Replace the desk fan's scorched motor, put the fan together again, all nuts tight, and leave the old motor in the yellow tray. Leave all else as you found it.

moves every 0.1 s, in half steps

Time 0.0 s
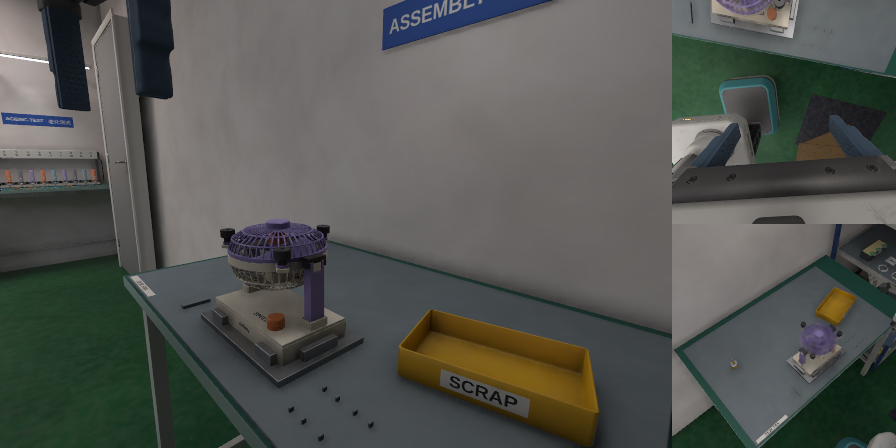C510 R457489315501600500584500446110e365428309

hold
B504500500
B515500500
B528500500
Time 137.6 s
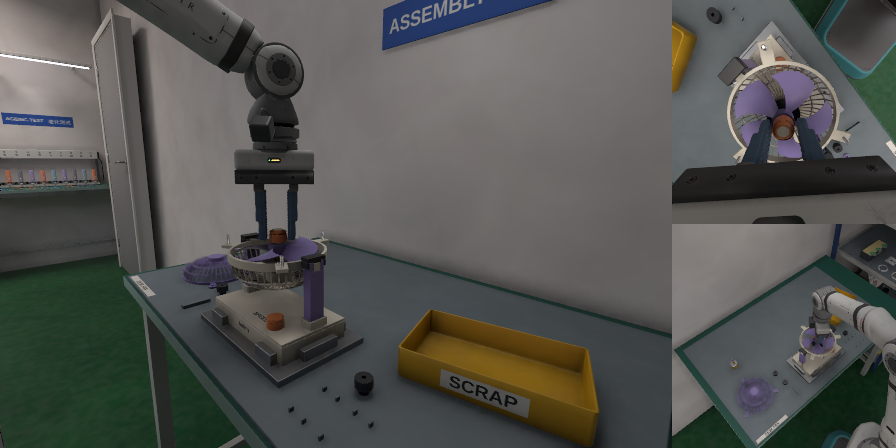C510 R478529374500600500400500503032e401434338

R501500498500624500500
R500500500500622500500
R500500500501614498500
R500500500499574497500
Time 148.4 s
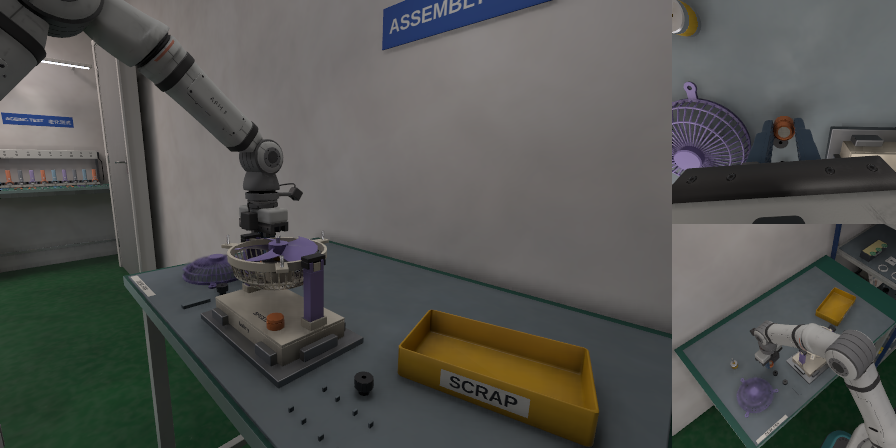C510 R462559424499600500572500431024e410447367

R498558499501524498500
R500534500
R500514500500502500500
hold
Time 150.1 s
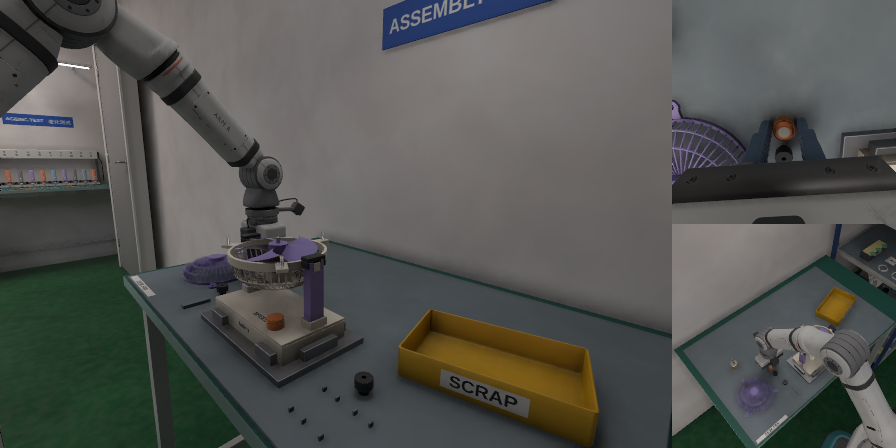C510 R462565424500600500567500425034e413450370

hold
hold
R500472500
R501442498499496502500
R500408494495484507500
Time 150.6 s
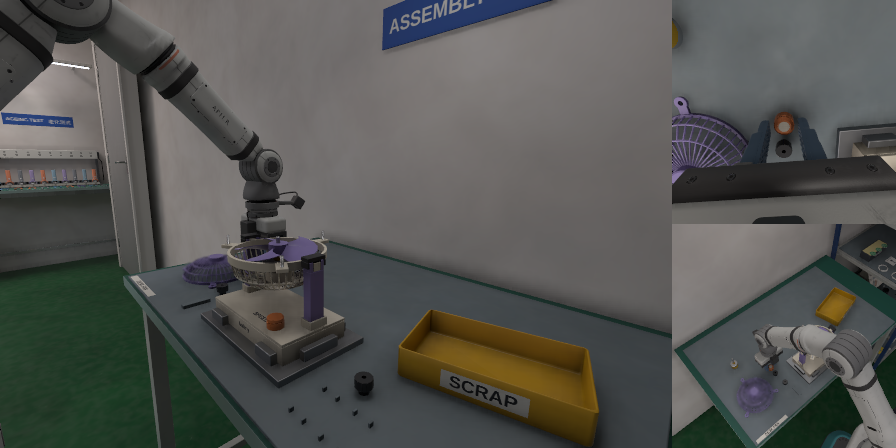C510 R462559424500600500567500426033e411448368

R502390486486474512500
R506378470480466516500
R513376449478462517500
R523386423478460517500
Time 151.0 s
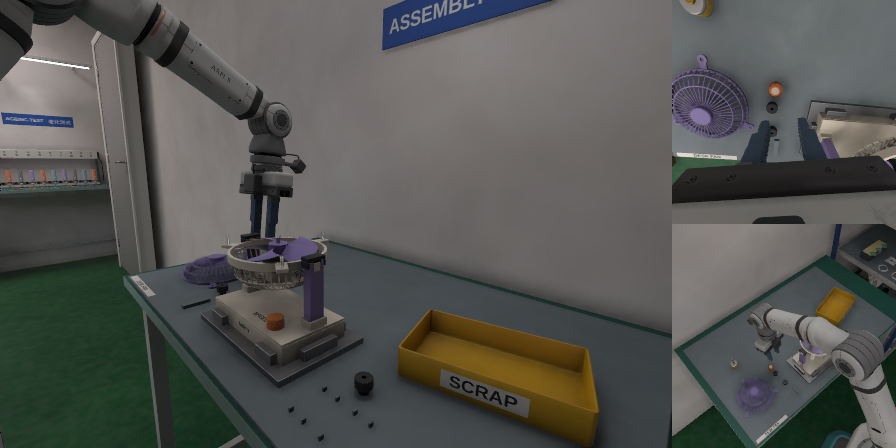C510 R463535417492599487582500443033e408444363

R532404403476460516500
R538430382473462513500
R543454371472462510500
R545478365473460508500
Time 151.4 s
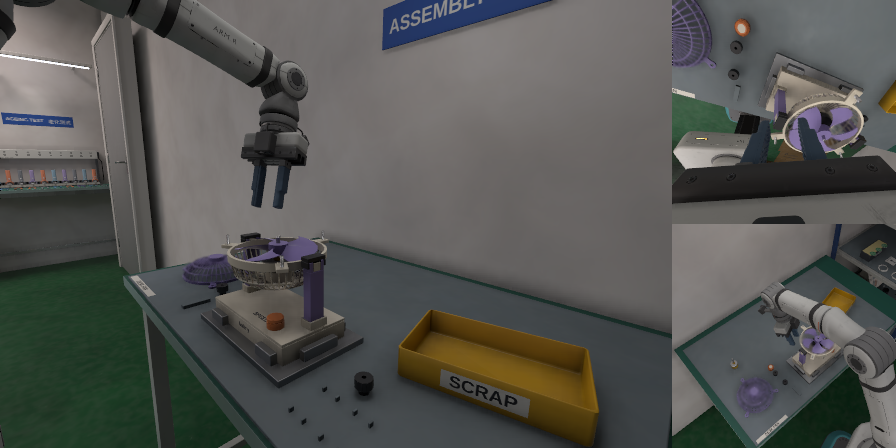C510 R470519394489594467595500468033e409441356

R546496370474462506500
R534520402479468504500
R523536440484476502500
R512528472489486500500
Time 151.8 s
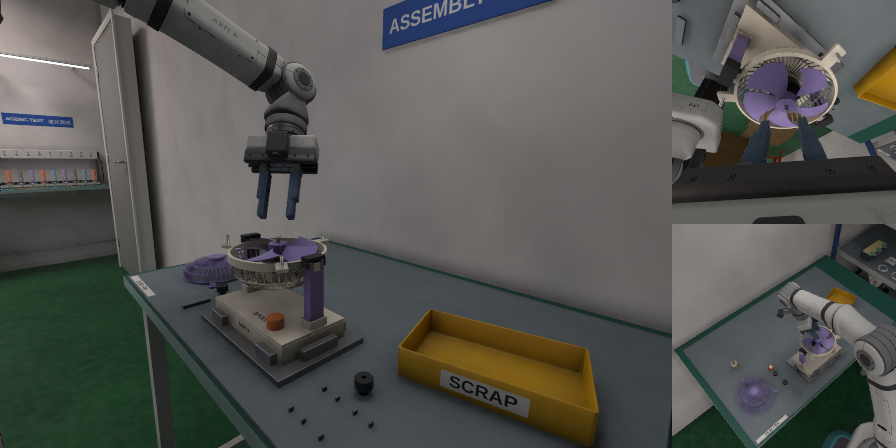C510 R478522374495588452600500491033e410440352

hold
R499502497
hold
R500504500
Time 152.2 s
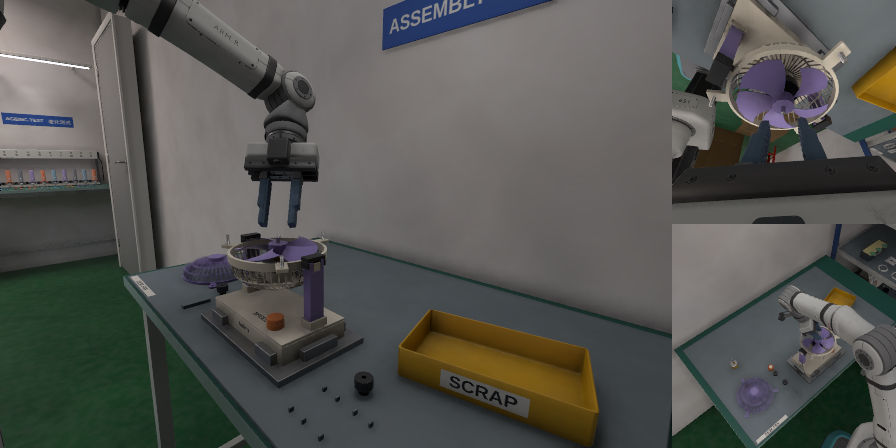C510 R478524373497587450600500493033e410440352

R501514498500502500500
R501528498
R500530500500502500500
R500520500
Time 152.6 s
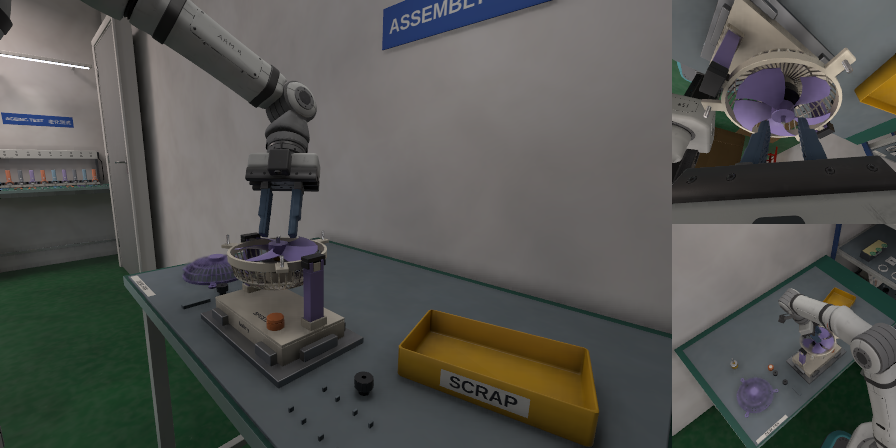C510 R478528373496587450600500492033e411441353

R498510499
hold
R500500500
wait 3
R500500500
R500502500
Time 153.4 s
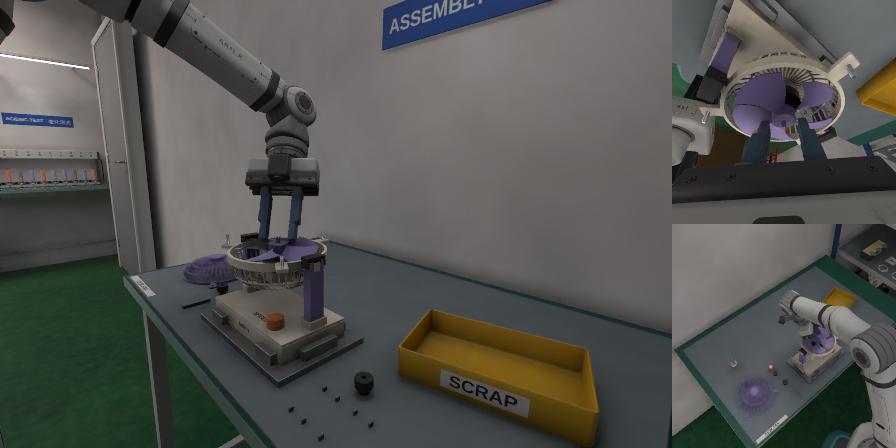C510 R478529373496587450600500491033e412442353

R500504500
R500506500
R500508500
R500508500
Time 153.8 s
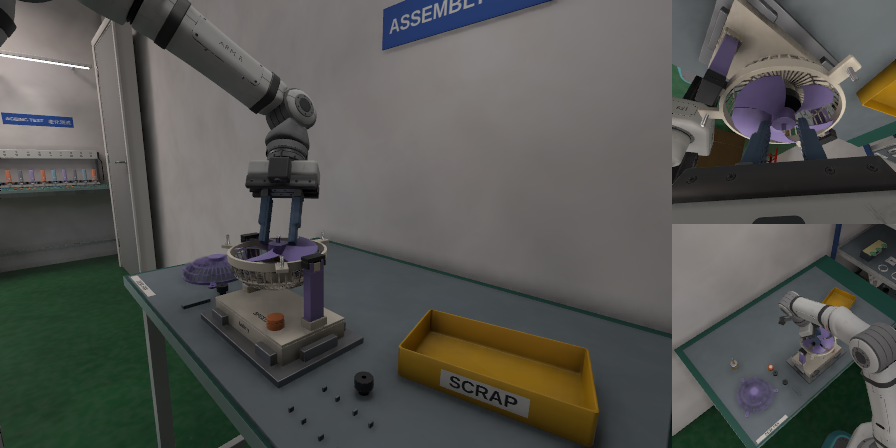C510 R478531373496587450600500491033e412442353

R500506500
R500500500
hold
hold
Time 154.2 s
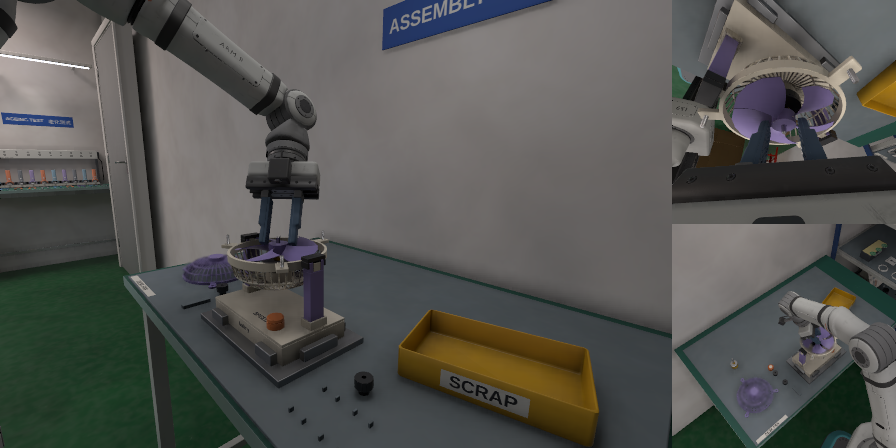C510 R478531373496587450600500491034e412442353

hold
hold
hold
R500500500500500500490
hold
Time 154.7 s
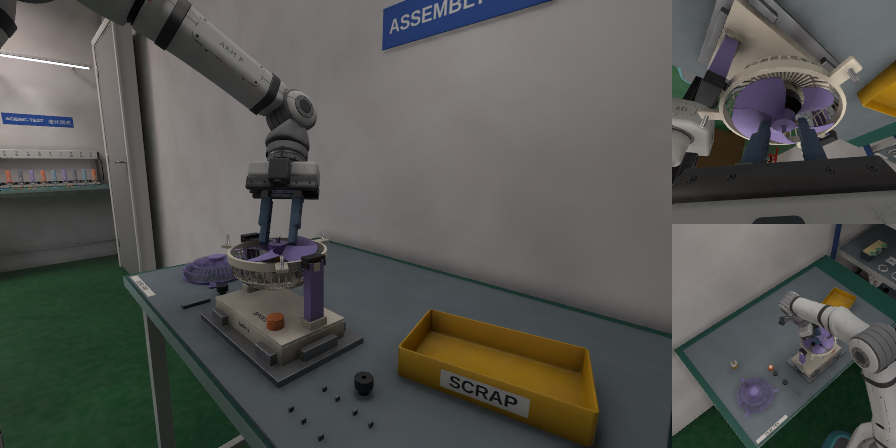C510 R478531373496587450600500491034e412442353

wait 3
R500500500500500500494
hold
hold
R501480498
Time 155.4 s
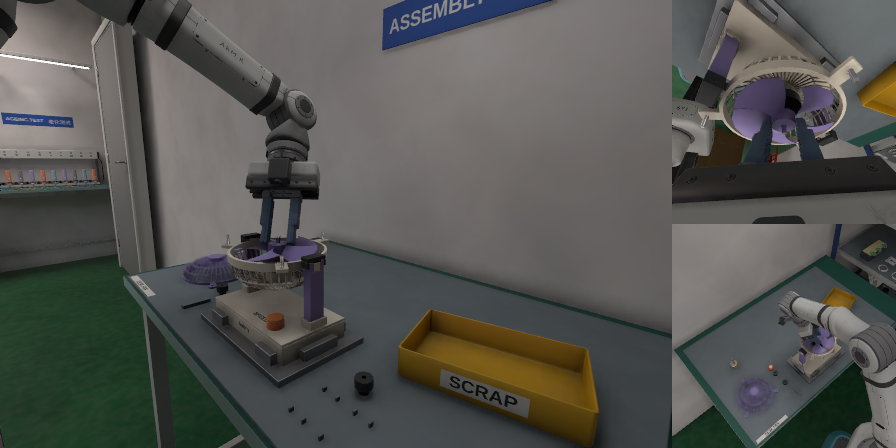C510 R478531373496587450600500491029e412442353

R501458498
R501442498
R504438495
R520426472
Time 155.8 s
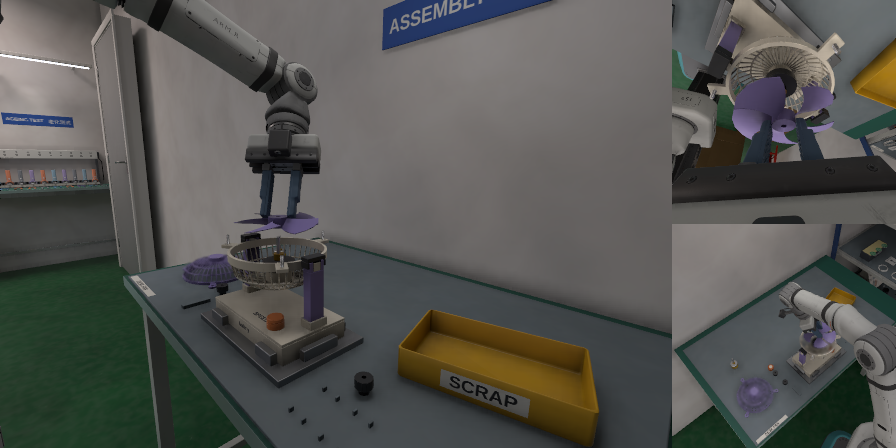C510 R479519372496587450600500492029e410440351

R538418444
R558436412
R571468393
R580494381
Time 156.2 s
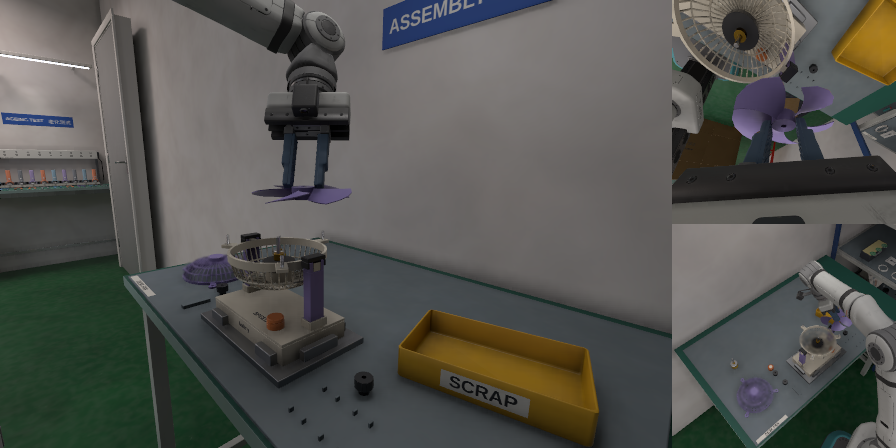C510 R492507353495587451600500491029e412439344

R580508380
R580526381
R576542384
R573560392
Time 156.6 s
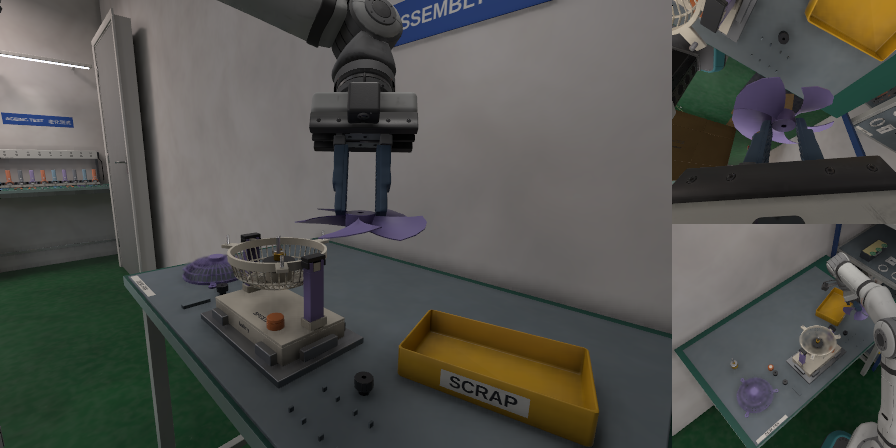C510 R508514328495587450600500491029e421443337

R566578400
R557600415
R546618432
R533632451
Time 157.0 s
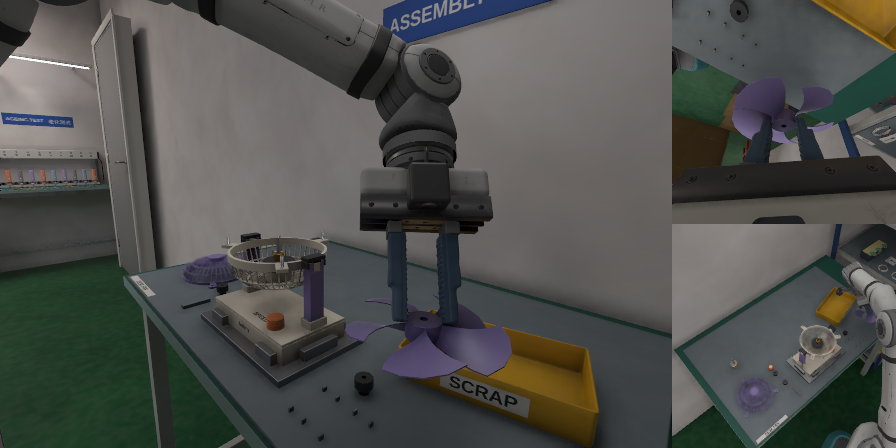C510 R519535312495586450600500491029e434451331

R522636468
R511626483
R505604493
R501570498
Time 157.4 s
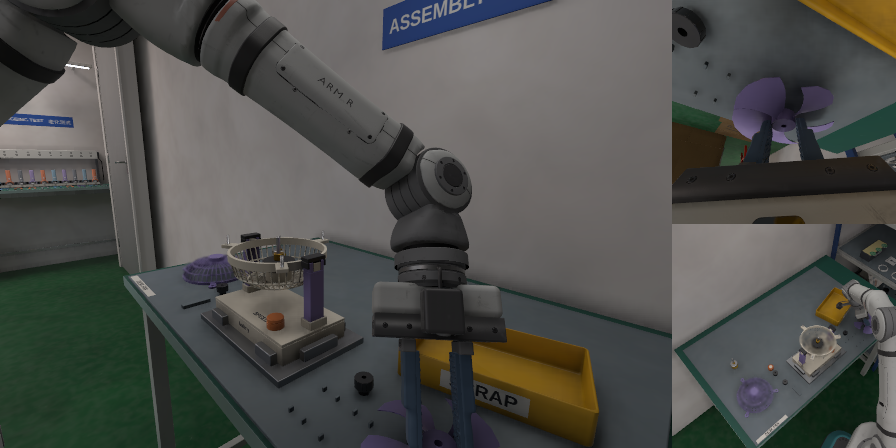C510 R522559308496586450600500491029e444461330

R498542499
hold
R500504500
R500502500
hold
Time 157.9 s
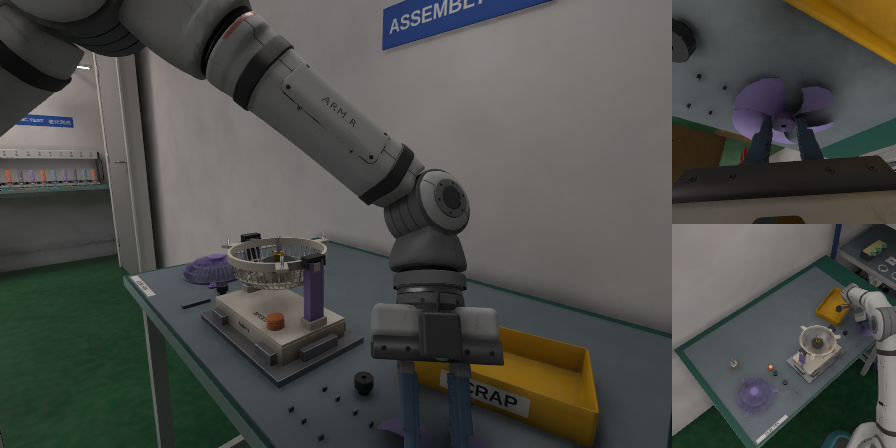C510 R521562308496586450600500491029e446463330

R500502500500500500510
R500502500500500500505
hold
hold
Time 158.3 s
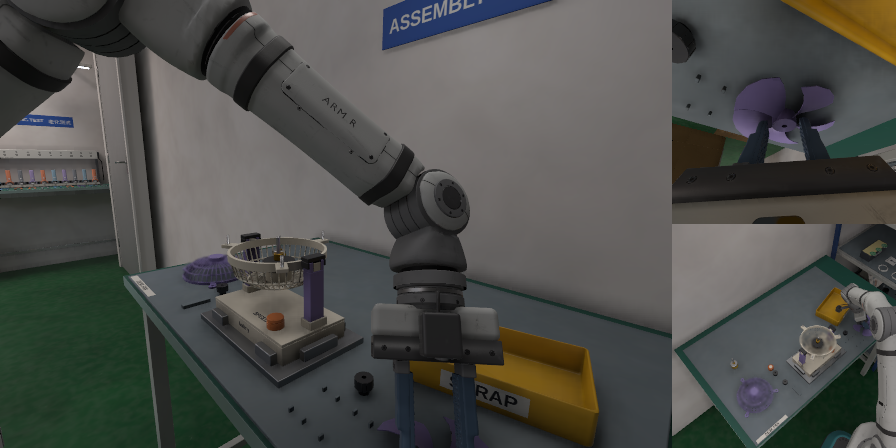C510 R521562308496586450600500491034e446463330

hold
hold
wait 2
R500472500503502499500
R499440502504506500500
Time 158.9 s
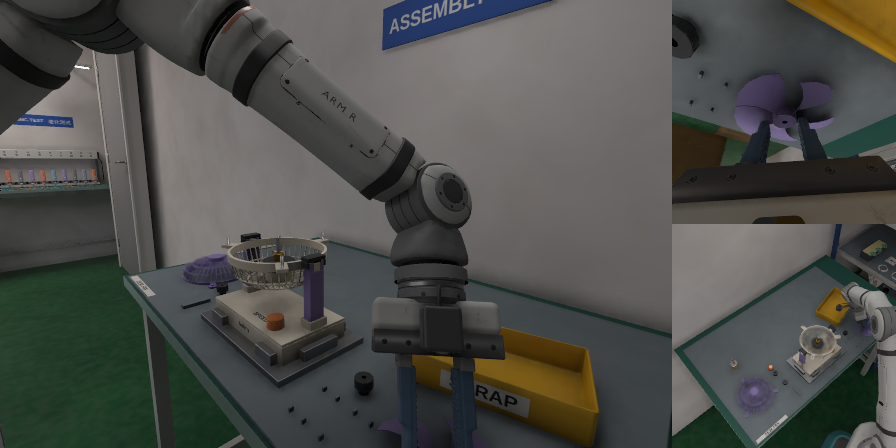C510 R521559308495587451600500490034e445462330

R498404506509512499500
R493384512512518498491
R488370519514522497500
R482370527514522497500
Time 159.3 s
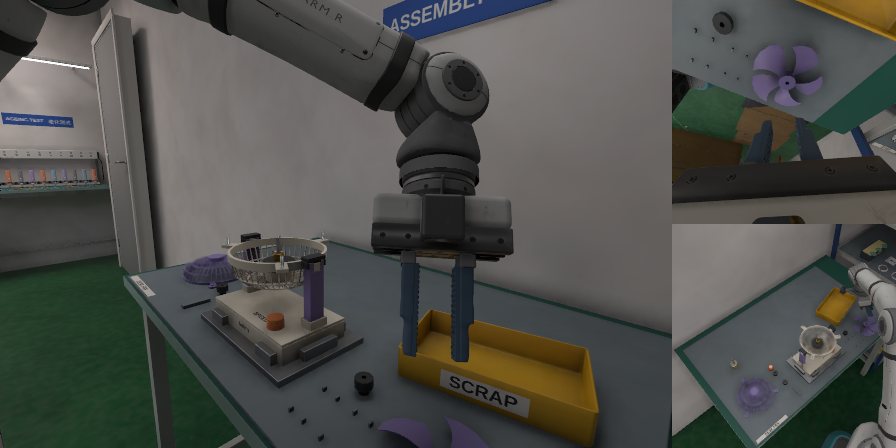C510 R519534311491591460597500477025e438454328

R476374538514522497500
R468380550515522495500
R458390565515522495500
R448404578515522495500
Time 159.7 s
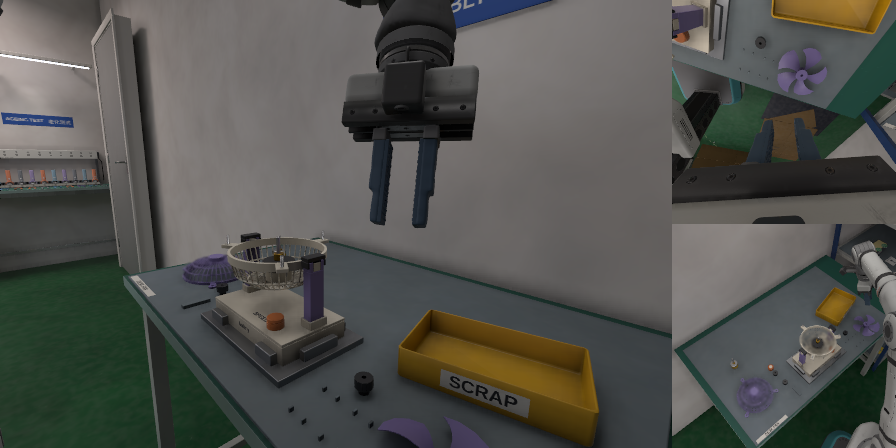C510 R512510323488595471593500463025e429447329

R441422590513522495500
R433440600513522495500
R428460606513522495500
R425478612514522493500
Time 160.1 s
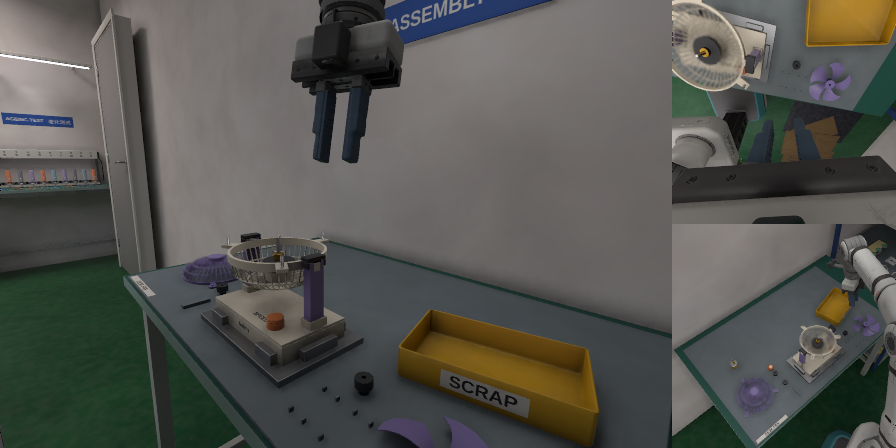C510 R497498344489598482586500448025e416439333

R425496614512522492500
R425516612512522492500
R434548602513522490500
R443576589513522490500
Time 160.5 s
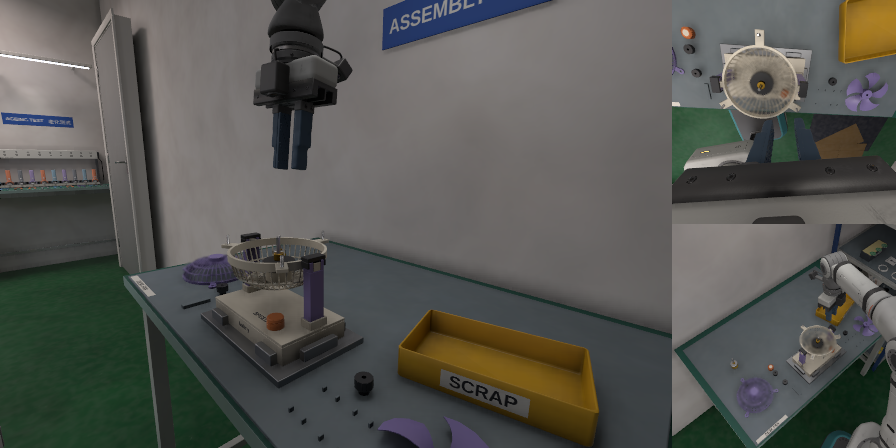C510 R483504366494600492576499436025e403434336

R460602564513522490500
R477616540512520492500
R488602519509514493500
R495576507506508496500
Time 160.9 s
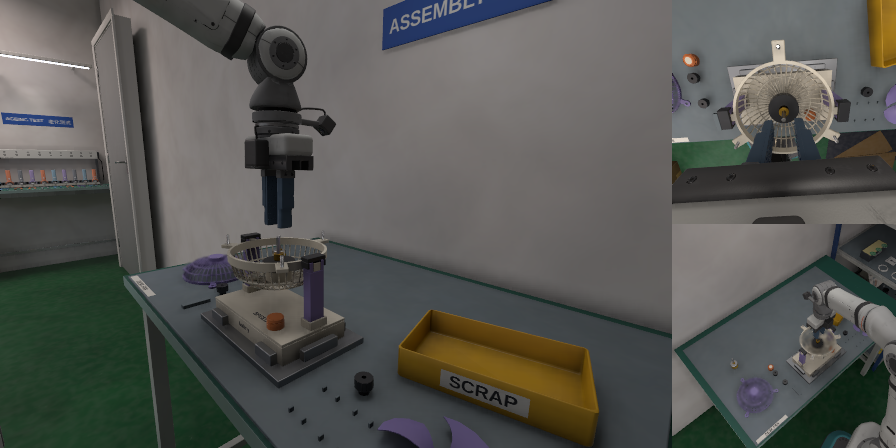C510 R478525374499600499568500427025e401433337

R497540501503504497500
R501514498
hold
hold
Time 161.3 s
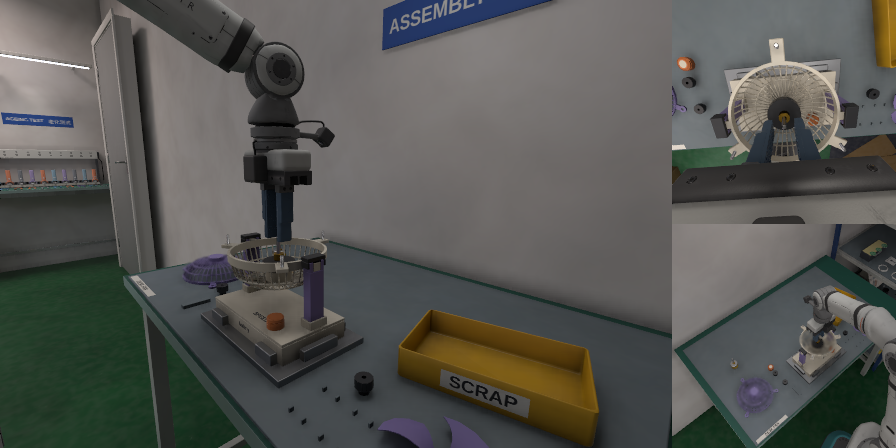C510 R478529374500600500567500426025e402434338

R500512500
R500526500
R500534500
R501530498
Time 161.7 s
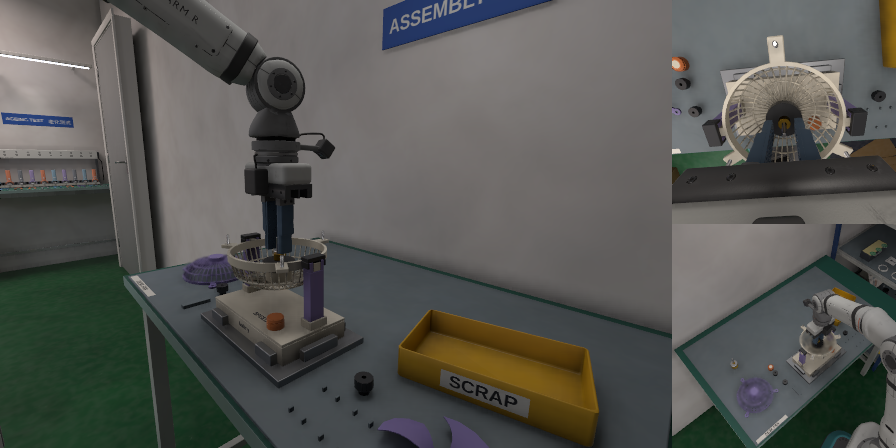C510 R478534374500600500567500426025e403434338

R501520498
R500512500500500500485
hold
hold
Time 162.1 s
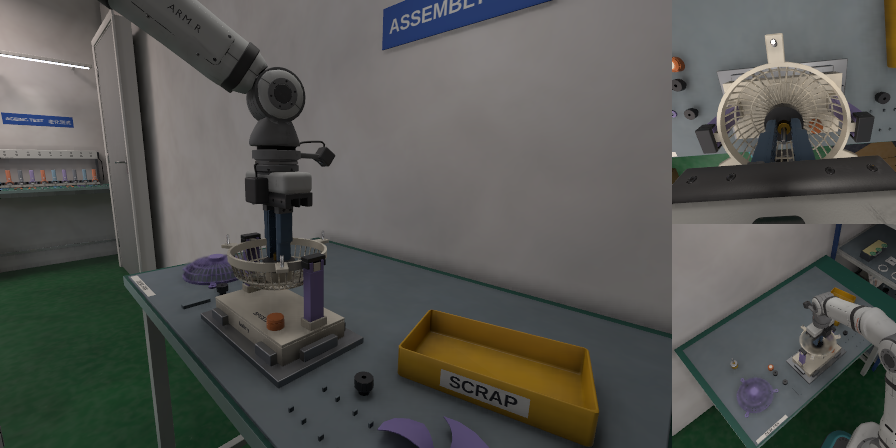C510 R478536374500600500567500426016e404435339

hold
hold
hold
R500474500500500500495
R500450500500500500504
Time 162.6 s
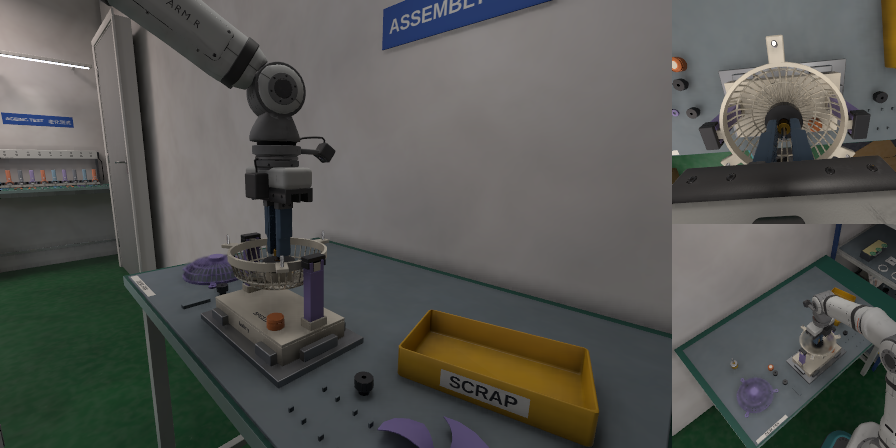C510 R478533374500600500567500426015e404435339

R500434500
R500430504
R497424523
R492422551
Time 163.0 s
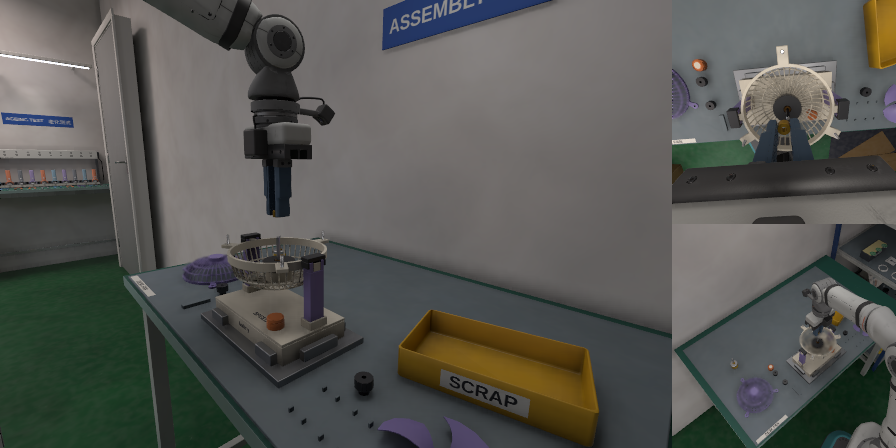C510 R478518377500600500567500426015e399433337

R485446589
R480478622
R478510636
R476530635500500500500
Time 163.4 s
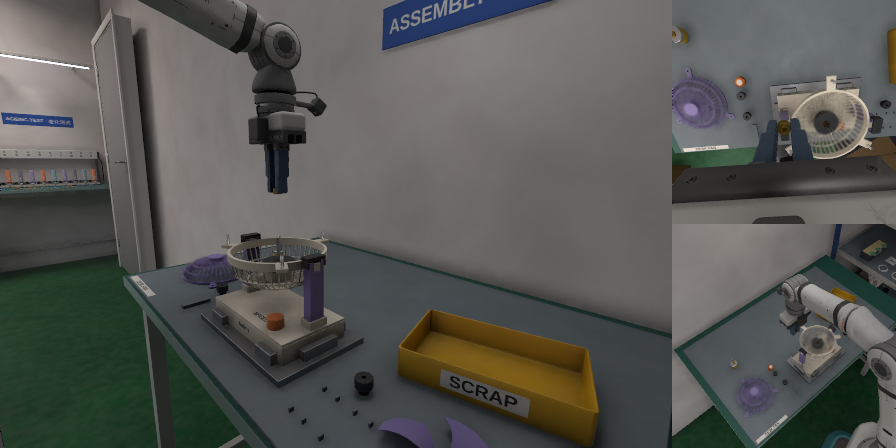C510 R474514401500600499567500426015e401435346

R476554624
R479578613
R483602593
R487618573
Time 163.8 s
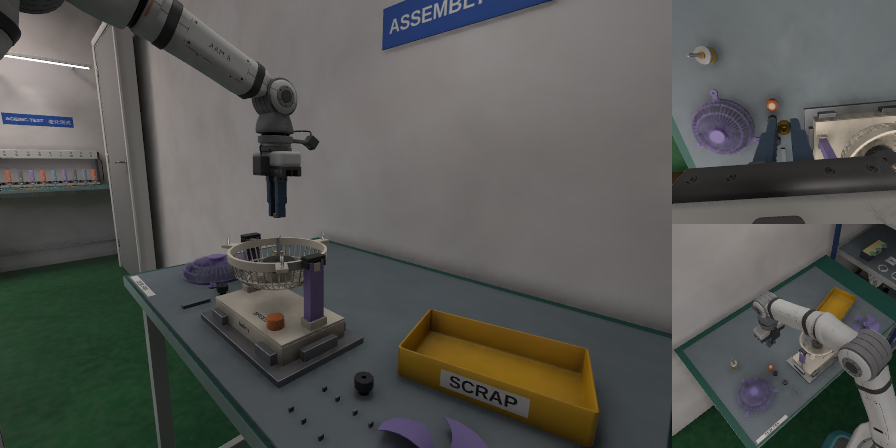C510 R470531424500600499567500426015e407442360

R491630548
R496634531
R498624514
R498604506
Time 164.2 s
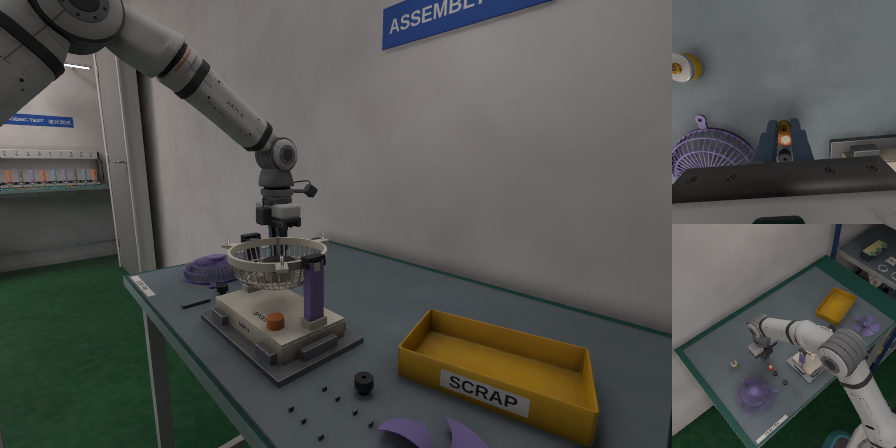C510 R469558430500600499567500426015e414452371

R498570499
R498538499
R501516498
hold
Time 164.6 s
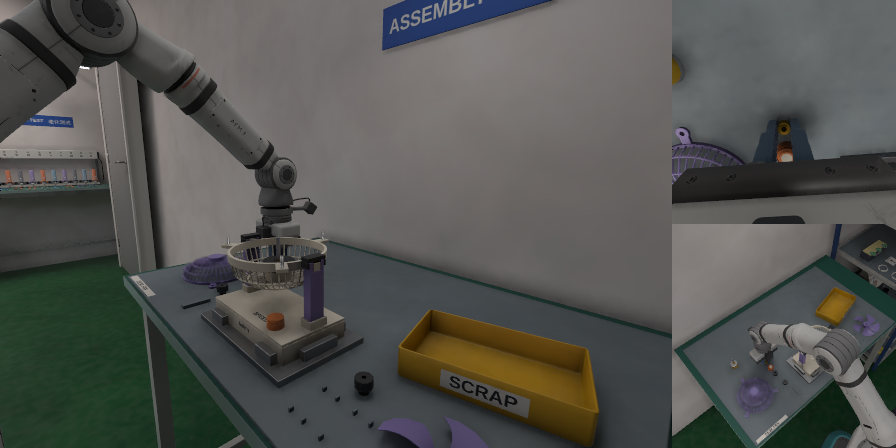C510 R469565430500600500567500426015e417455374

hold
R500500500
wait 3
R500500500500500500510
hold
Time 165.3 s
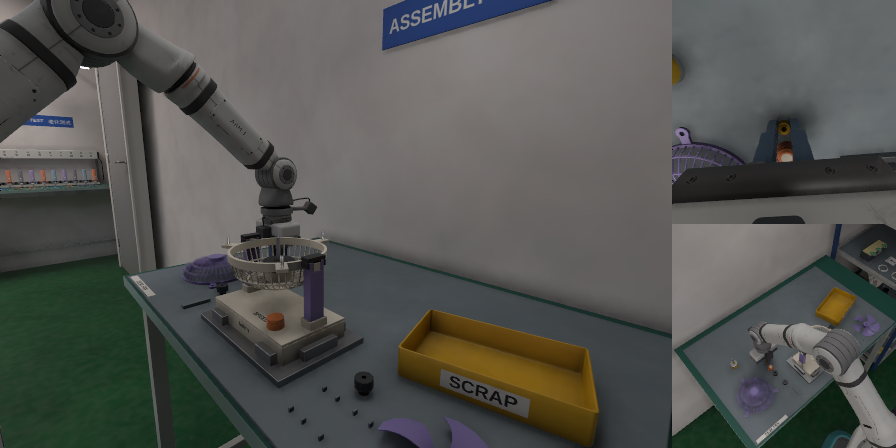C510 R469565430500600500567500426019e417455374

hold
hold
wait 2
R500472500500510500500
R501442498500526500500
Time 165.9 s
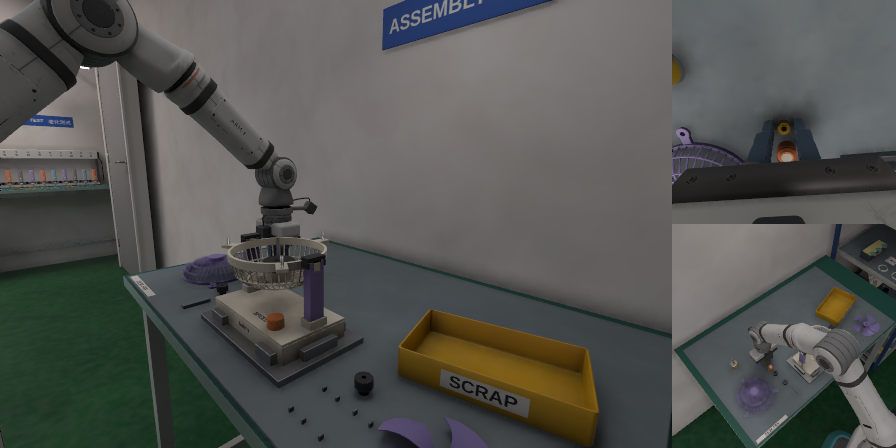C510 R469564430500600500565500424025e416454373

R502410496500556500500
R501392492500584500532
R504382486501600498500
R506382476500604500500
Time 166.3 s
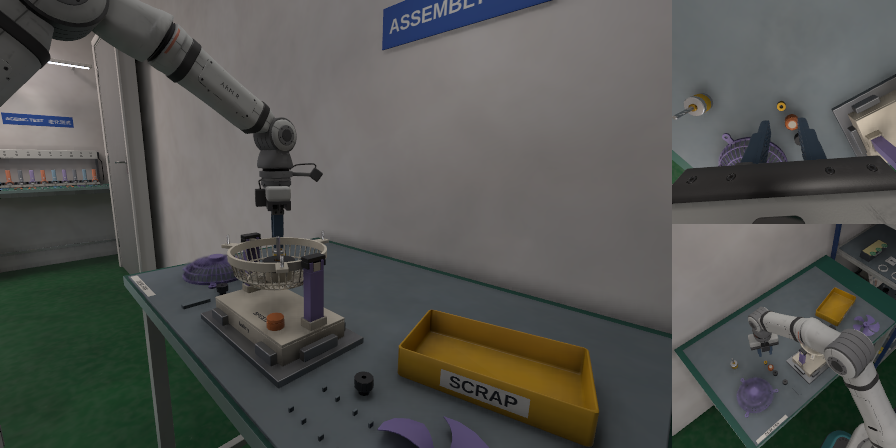C510 R469542428500600500517500401037e411447366

R508386466500604500500
R508392454500602500500
R510400439498602499500
R514412424500602500500
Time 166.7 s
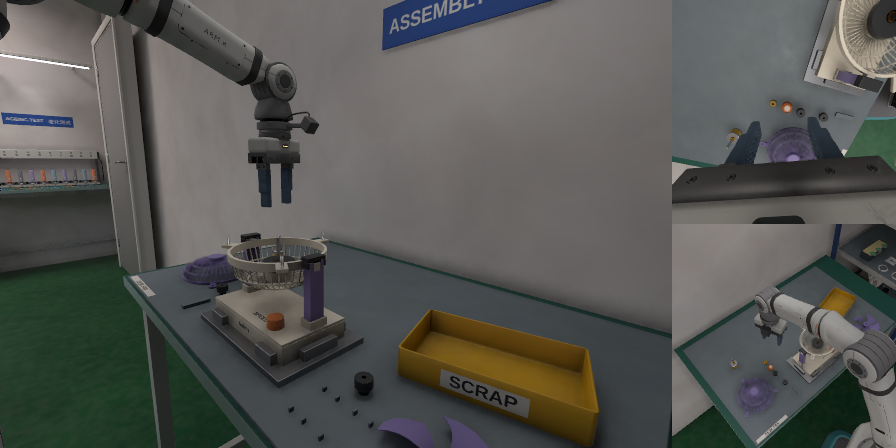C510 R471519418500600500446500416057e405440356

R517432407500602500500
R518448395500602500500
R518470388497604501500
R519490387497604501500
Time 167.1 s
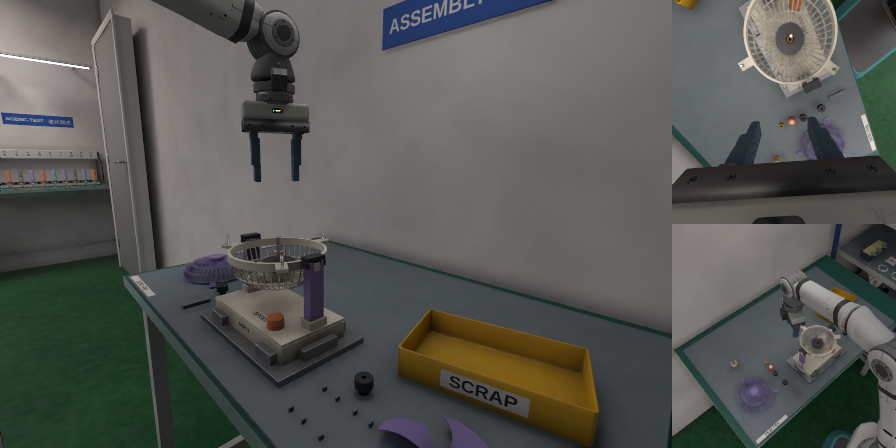C510 R474508397500600501403500476057e400435344

R520520389498602499500
R518548399498602499500
R513578423498602499500
R507596451498596499500
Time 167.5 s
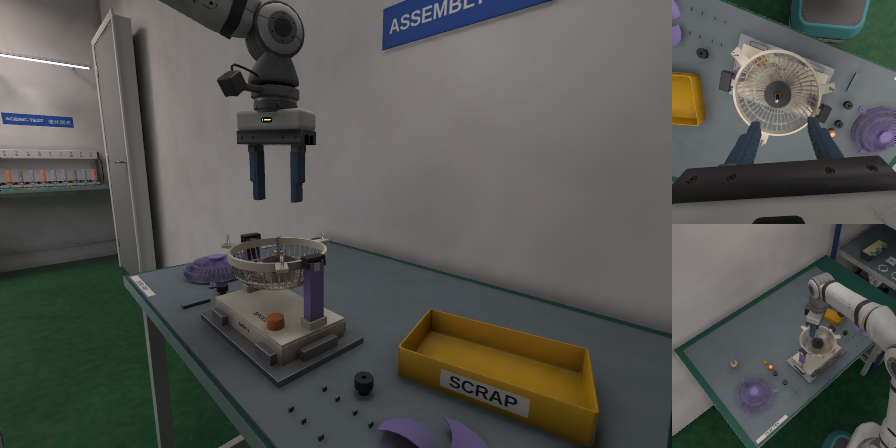C510 R478517377500600500412500548057e399433337

R504590476498576499500
R502570490500552500500
R499538497501528498500
hold
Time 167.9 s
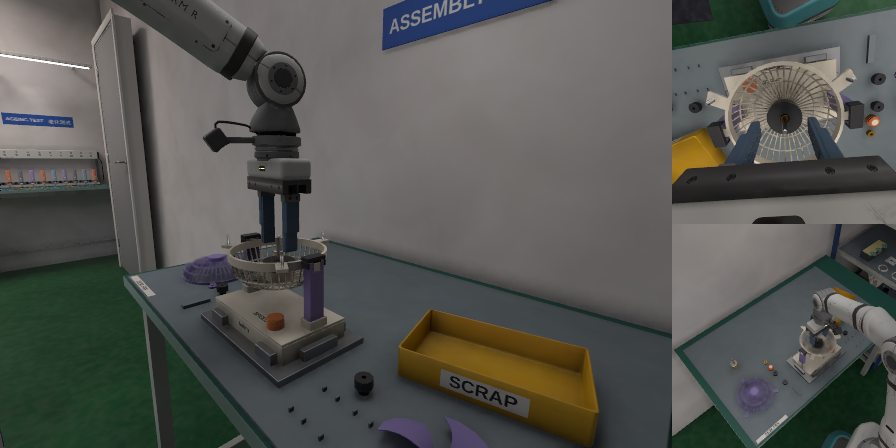C510 R478532373500600500439500579057e403434338

hold
hold
R500512500
R500526500
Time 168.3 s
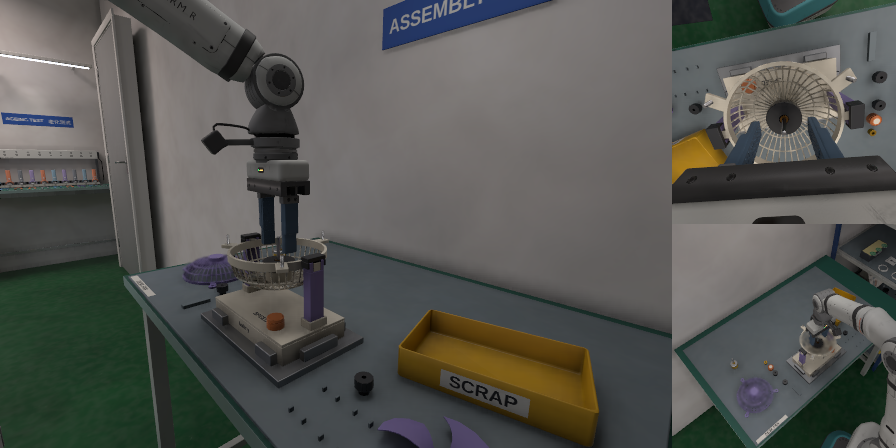C510 R478533374500600500440500580057e403434338

R500532500
R500530500
R500522500
R500512500500500500484
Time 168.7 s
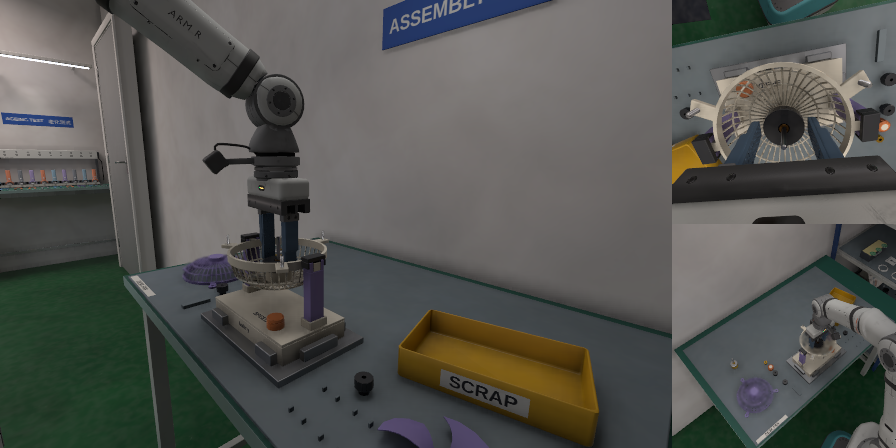C510 R478539374500600500439500580057e405435339

hold
hold
R500500500
hold
hold
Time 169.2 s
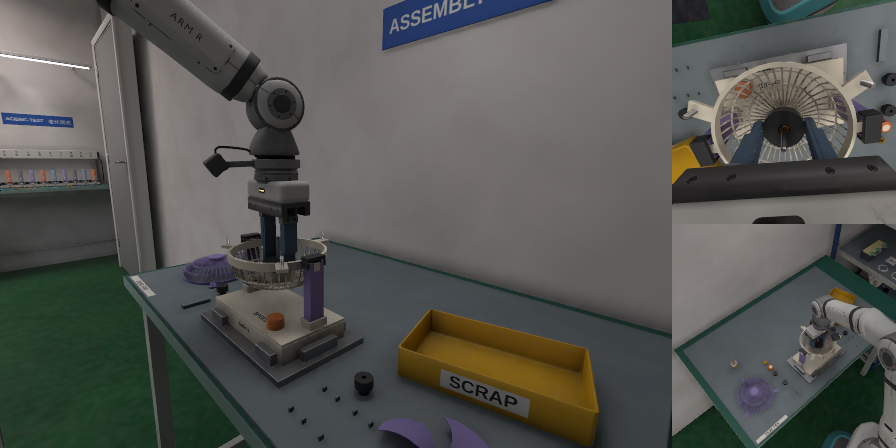C510 R478540374500600500439500580049e405435340

R500500500500450500500
R500500500500402500490
R500500500499378502500
R500500500499378502500
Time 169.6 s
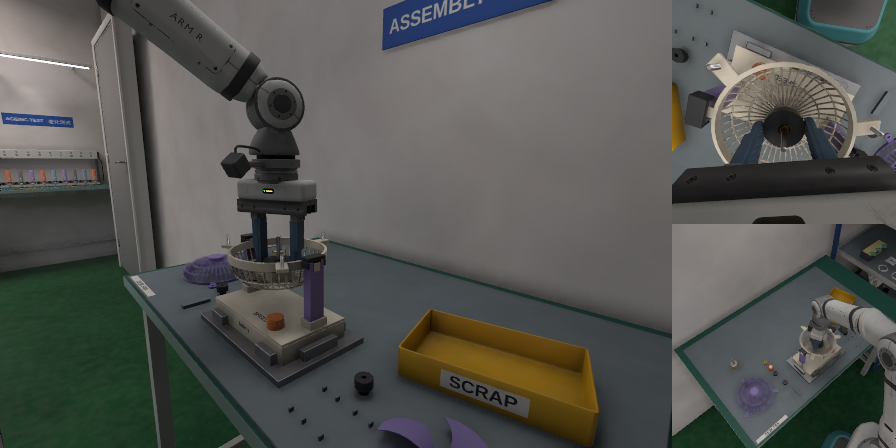C510 R478539374500600500403500525049e406436340

R500500500500378500500
R500500500501378503500
R500500500499376502500
R500500500499376502500
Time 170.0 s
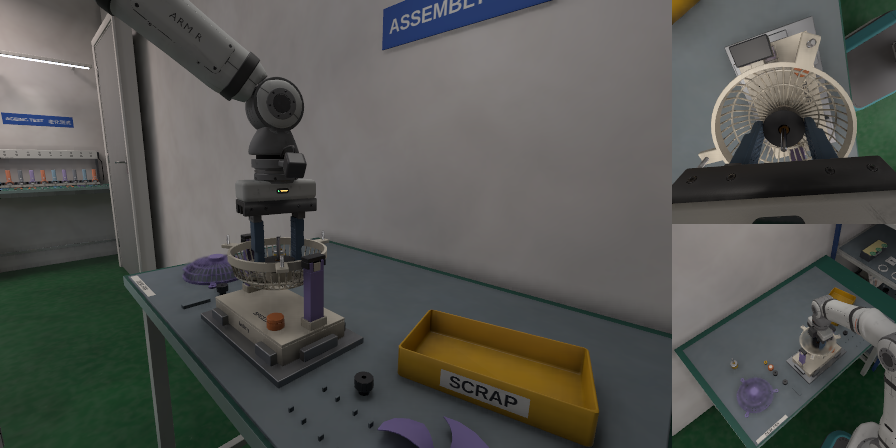C510 R478539374501600500420501440049e405435340

R500500500499378502500
R500500500499378502500
R500500500499378502500
R500500500499378502500
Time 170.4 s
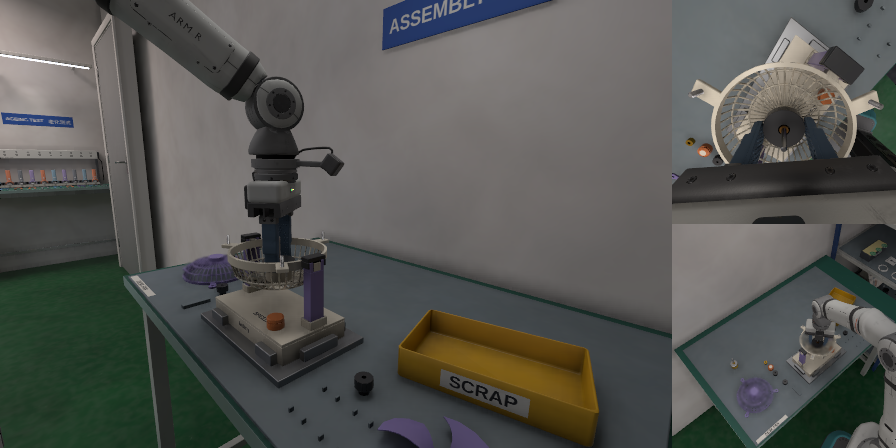C510 R478539374501600500495501400049e405435339

R500500500499378502500
R500500500499376502500
R500500500499376502500
R500500500500378500500
